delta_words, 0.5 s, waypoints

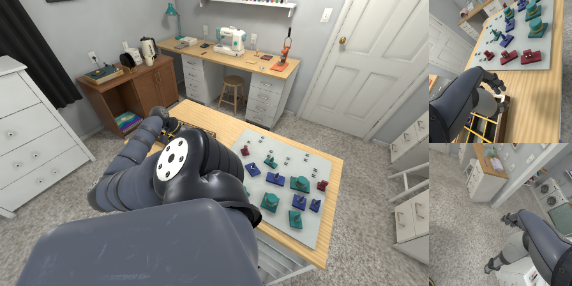R 459 248 -108, 0 100 0, 98 0 19, 96, tips 15 -12 123, 21 106 124, 4 106 125, -13 107 122, -28 104 102. L -102 586 516, 0 100 1, -99 0 -12, 21, tips 15 -28 125, 24 -65 125, 6 -65 125, -10 -41 66, -21 -39 60. Base. Head 79 46. Camera 1541, 0 72 69, 100 0 0

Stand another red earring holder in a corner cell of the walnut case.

L right 105 down 12 near 90 cw 27t500499500i500501500m500500500r500500500l500500500 B500500500 E500500
